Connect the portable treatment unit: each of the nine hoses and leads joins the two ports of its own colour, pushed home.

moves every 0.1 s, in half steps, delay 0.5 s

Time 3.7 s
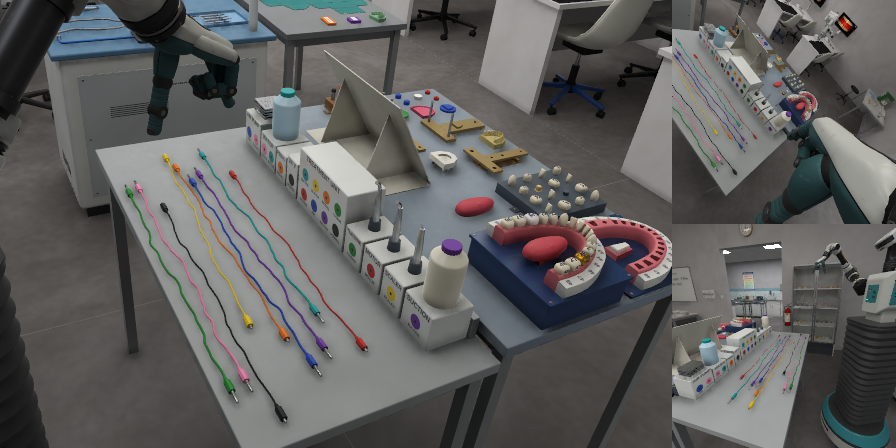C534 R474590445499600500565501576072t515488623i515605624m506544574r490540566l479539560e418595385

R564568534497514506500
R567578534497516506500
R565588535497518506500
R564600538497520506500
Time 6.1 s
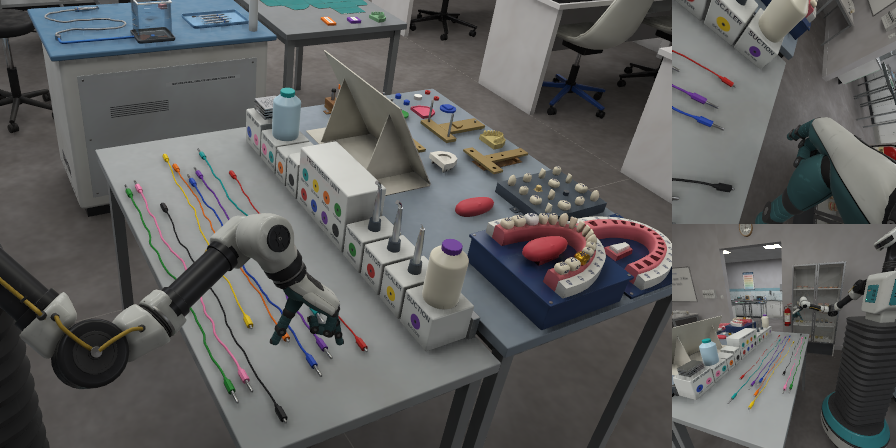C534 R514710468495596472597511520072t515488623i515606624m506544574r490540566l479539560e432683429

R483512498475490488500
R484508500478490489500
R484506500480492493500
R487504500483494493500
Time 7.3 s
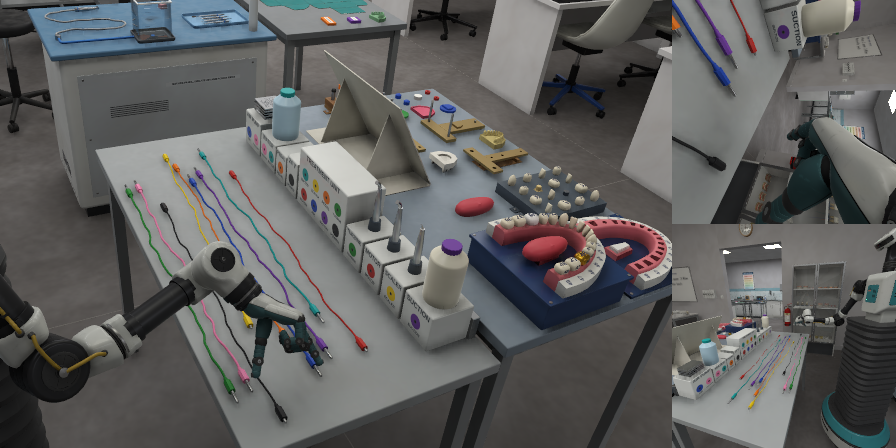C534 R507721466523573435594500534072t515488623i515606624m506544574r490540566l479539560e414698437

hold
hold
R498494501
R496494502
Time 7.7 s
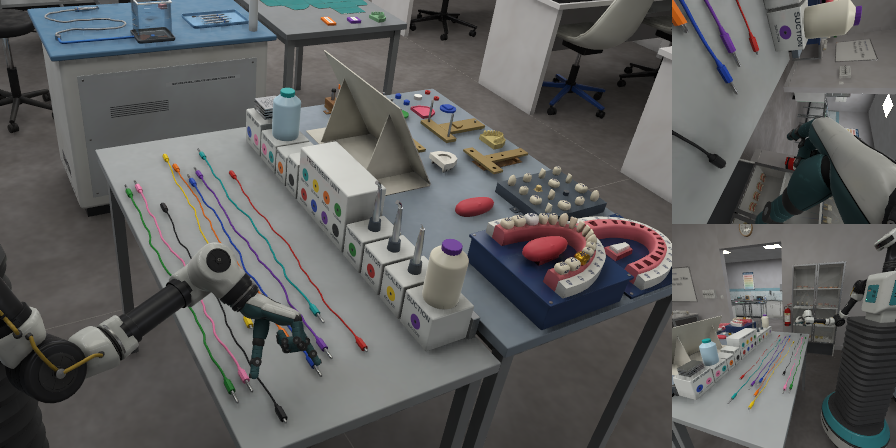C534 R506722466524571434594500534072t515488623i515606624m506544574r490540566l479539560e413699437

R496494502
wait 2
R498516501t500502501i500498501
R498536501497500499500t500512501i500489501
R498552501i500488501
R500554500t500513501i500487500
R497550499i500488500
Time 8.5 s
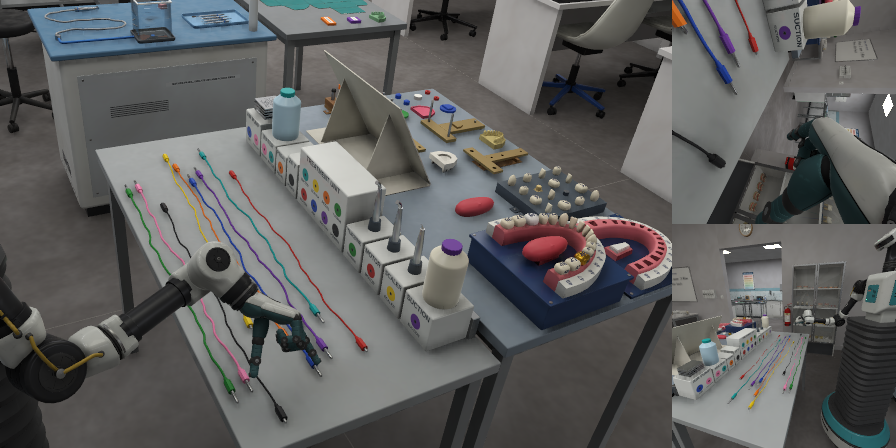C534 R506721466524571434594500534072t515488623i515606624m506544574r490540566l479539560e413699437

R497536499t500506498i500486500
R498518501t500509499i500487500
Rt500511500i500488500
Rt500512500i500488500
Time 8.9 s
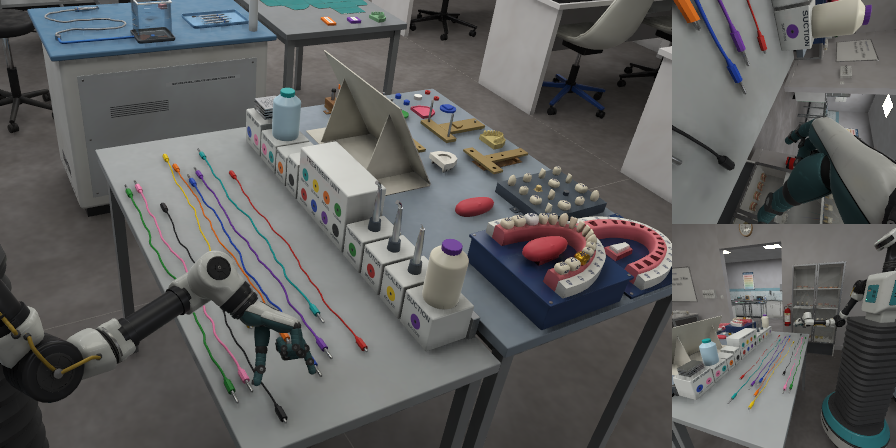C534 R506728466524570433594500534058t515496625i515595625m506544574r490540566l479539560e411700439

Rt500511500i500494500
Rt500509500i500495500
Rt500509500i499497500
Rt500503500i500493499m500500499r500500499l500500499
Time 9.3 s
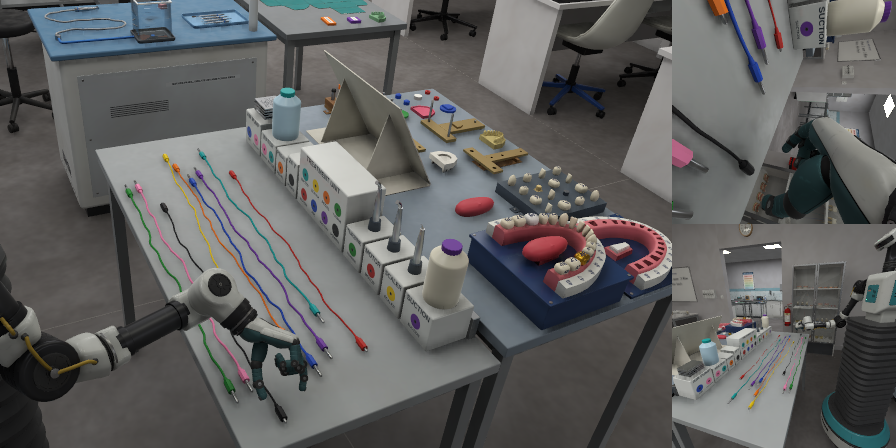C534 R506736466524570433594500534037t515509624i515577625m506544574r490540566l479539560e409701440

Ri500498500m500499500l500500499
R496500500t500504499i500495499m500499500
R493512499t500501500i500502500m500500501l500500501
R491526500t500505499i500496499m500501500
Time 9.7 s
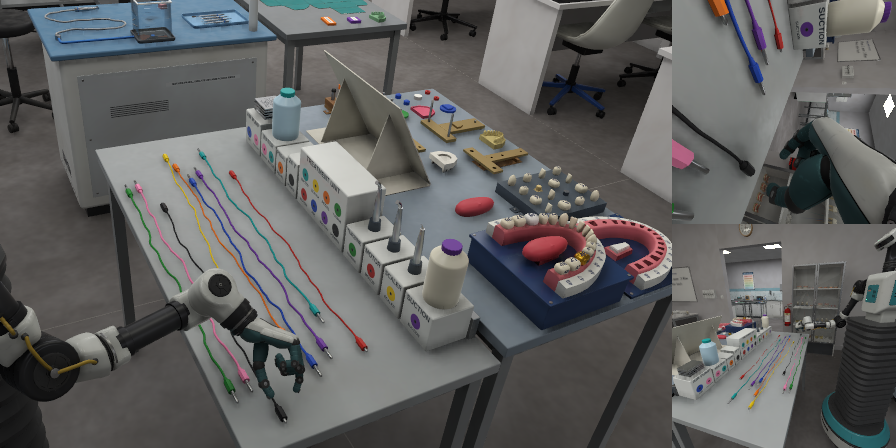C534 R506736466524570433594500534021t515521624i516569625m506544574r490540566l479539560e409701440

R490534499502498499500t500499501i500503501r500501501
R490536499t500504500i500497500r500501500l500500499
R491534500t500499501i500503501l501500500
R494528501
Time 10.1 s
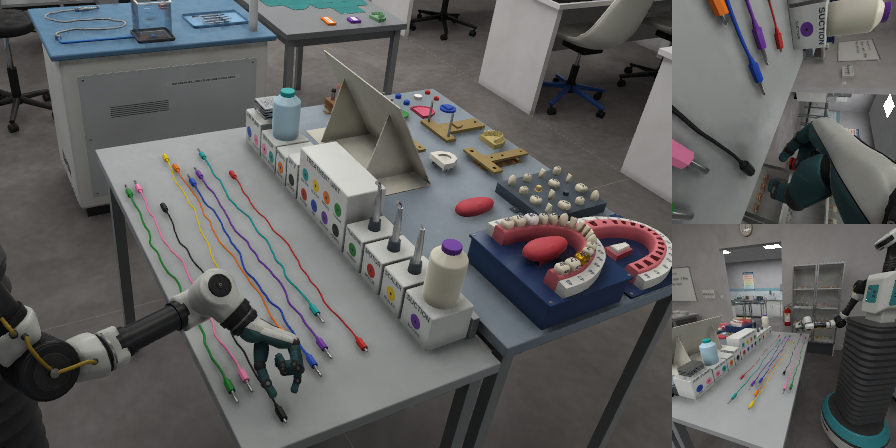C534 R506737466524570433594500534014t515525624i516565625m506543574r490540566l479539559e409701440

R498518501500500500500
R498512501i499501500
hold
hold
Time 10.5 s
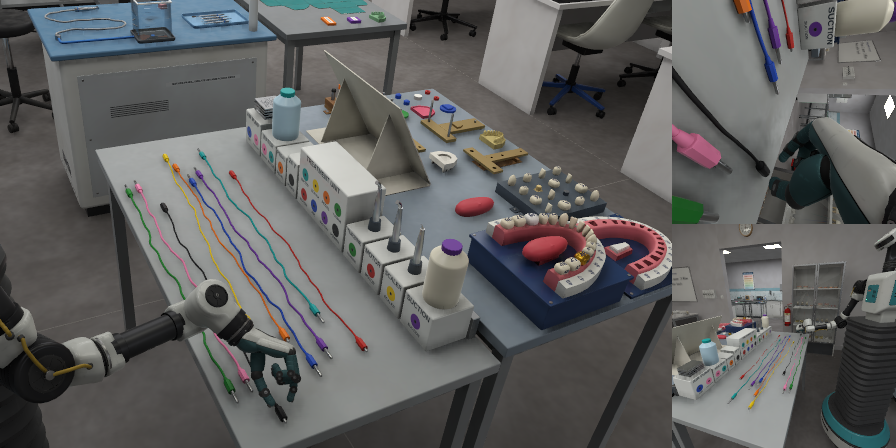C534 R504745466525571434594500535011t515528624i516564625m506544574r490540566l479539559e406702440

Rt500504500i500497500
Rt500507500i500494500
hold
Rt501506500i501494500
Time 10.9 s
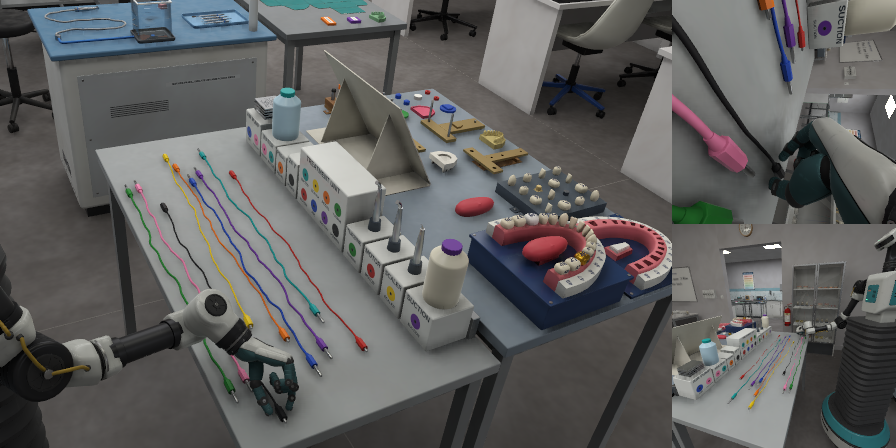C534 R504749466525571434594500535013t515527625i515566626m506544574r490541566l479539560e406703442

Rt501506500i501494500
Rt501501500
Rt501508497i501491497l500500499
Rt502517493i503483493m500500497r500500497l500500498
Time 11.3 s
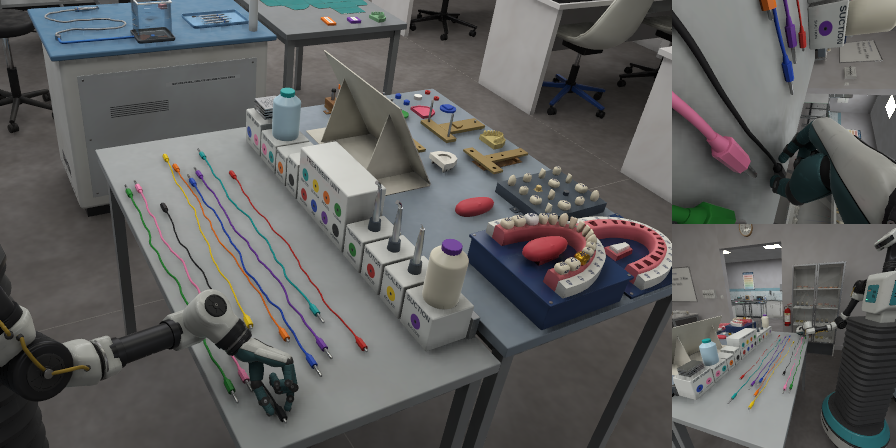C534 R504749466525571434594500535007t514531625i515563626m506544574r490541566l479539560e406703442

Rt502518493l500500497
Rt501512496i502489496m500500497r500500497
Rm500500497r500500497l501500497
Rm500500497r500500497
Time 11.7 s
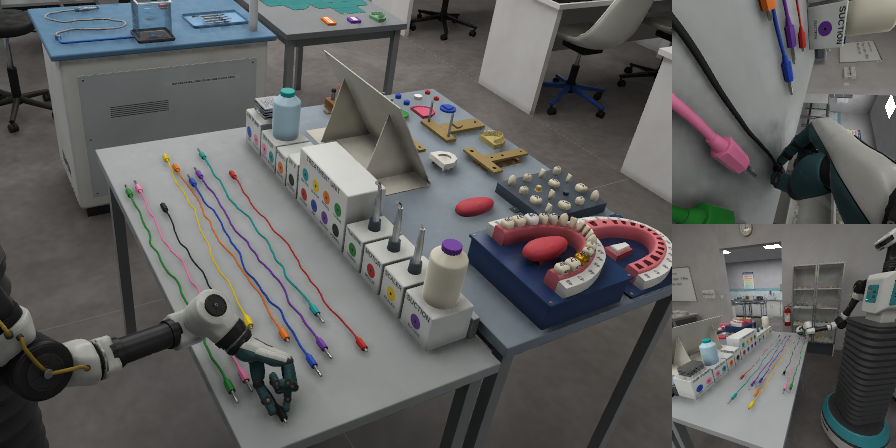C534 R504749466525571434594500535003t515534625i516559626m506544574r490541566l479539559e406703441

Rm500500497r500500497l501501498
Rm500500497r500500497l500500498
R498490501
R499470503m500500497r500501497l500500498
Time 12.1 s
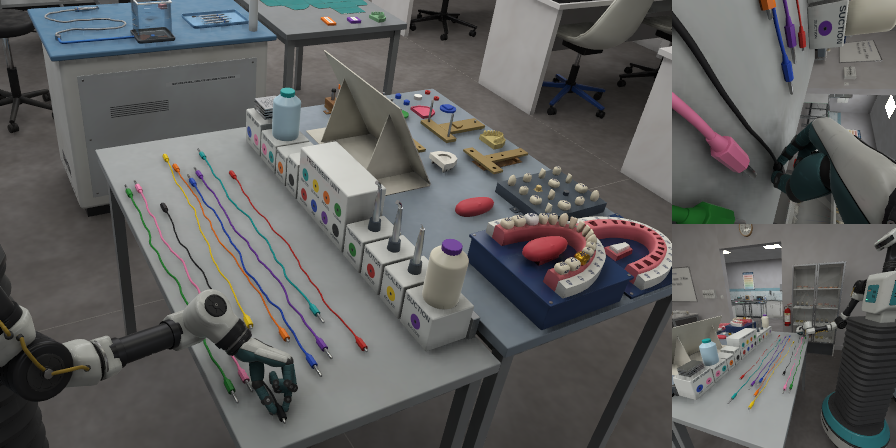C534 R504749466525571434594500535001t515535624i516559626m506544570r490540562l479539556e406703441

R499446507501498502500
R500428516500490504500t501511497m500500497l500501499
R499424523499480510500
R498440526499472514500m500501498r499501499l500501499
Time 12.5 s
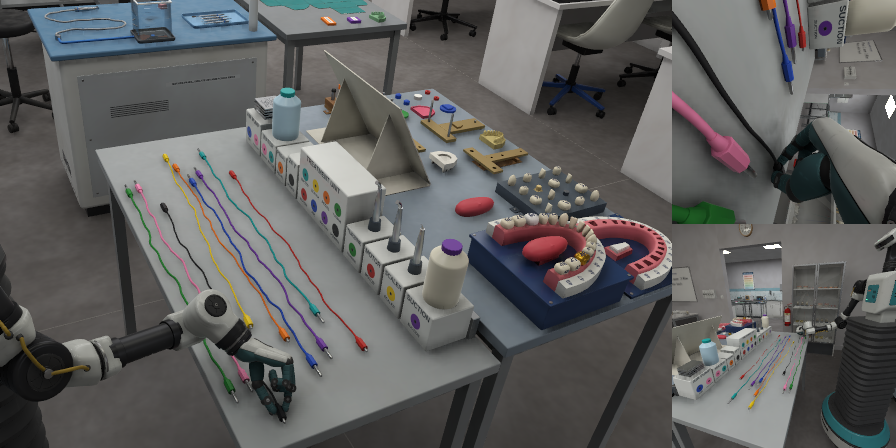C534 R504749466525571434594500535002t515535624i516559626m506544567r490540559l479540554e406703441

R498456526500468516500
R498472526500466516500
R500476525500466516500
R500482525500466516500
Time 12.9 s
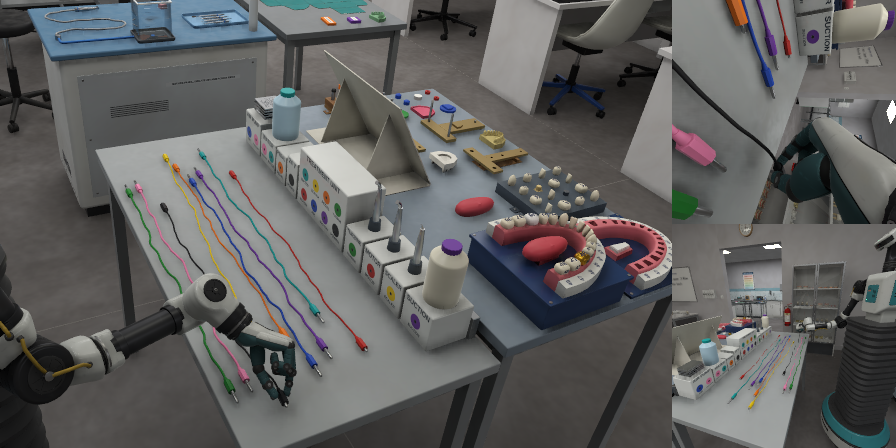C534 R504738468526571435592502540002t515535624i516559626m506544564r490541557l479540552e407702439

R500484525500466516500r500501500l500501500
R498488526500466516500
R499490528501466515500
R501492531501466515500
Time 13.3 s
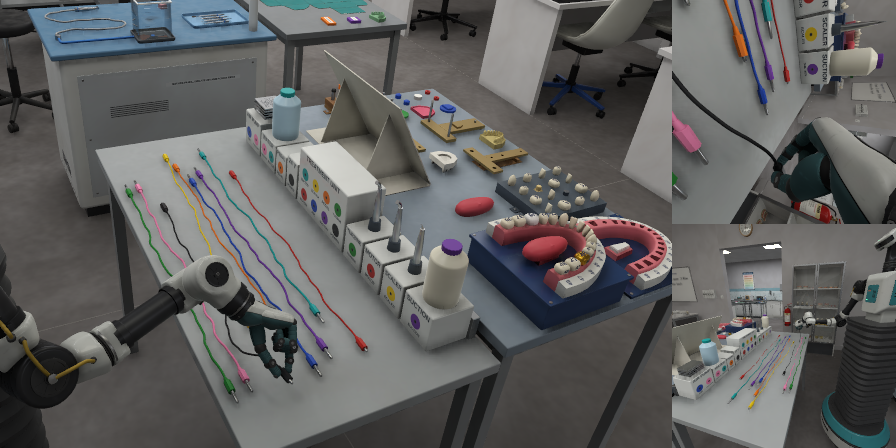C534 R504730474533575443577513562002t515535624i516559626m506545563r490542556l478541551e411699435

R500494534500468516500
R499498537500472513500
R500500538501478511500
R501502536
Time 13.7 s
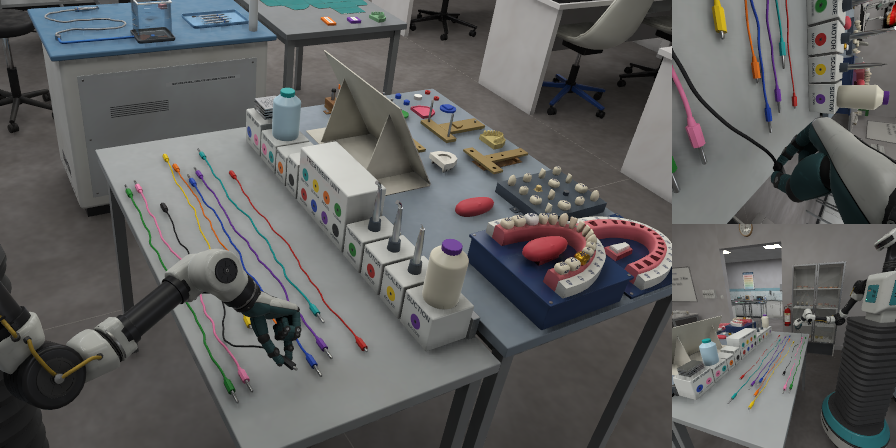C534 R504728479537578450561521577002t515535624i516559626m506545563r490543556l478542551e415697432

R500500530499496503500
R498500517
R498498505
hold
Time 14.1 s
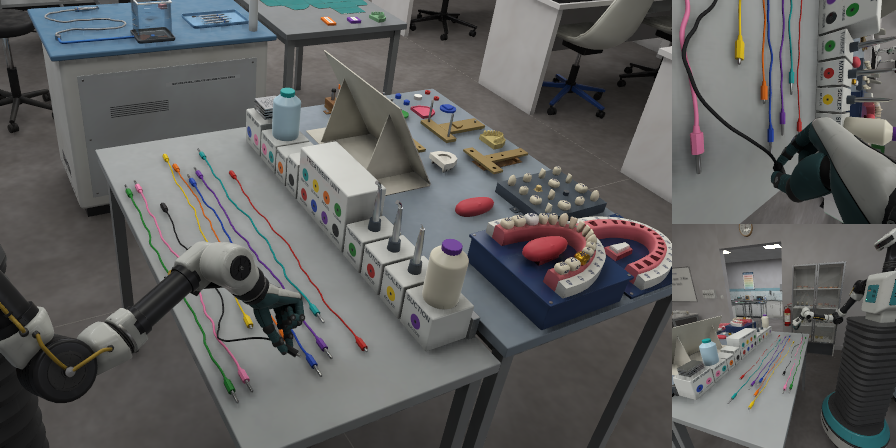C534 R505728486539582458540526588002t515535624i516559626m506545563r490543556l478542551e419695434

hold
hold
B503500501
B510501504
